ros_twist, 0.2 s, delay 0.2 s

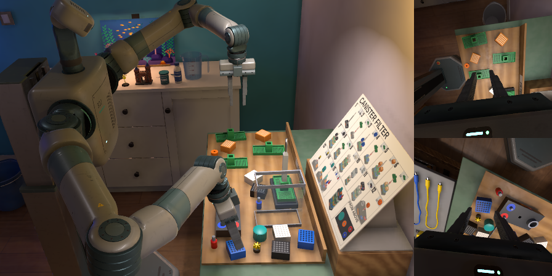R 530 -300 885, 23 6 -97, -26 96 0, 67. L 566 240 1050, 0 0 -100, 100 1 0, 38. Base. Camera 513 -1119 1720, -5 85 -52, 100 2 -5

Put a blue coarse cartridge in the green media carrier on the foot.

right_twist: {linear: {x: 0.005, y: -0.002, z: -0.047}, angular: {x: 0.00, y: 0.00, z: 0.00}}
right_gripper: {position: 0.067}
left_twist: {linear: {x: 0.000, y: 0.000, z: 0.000}, angular: {x: 0.00, y: 0.00, z: 0.00}}
left_gripper: {position: 0.038}
cmd_vel: {linear: {x: 0.000, y: 0.000}, angular: {z: 0.00}}
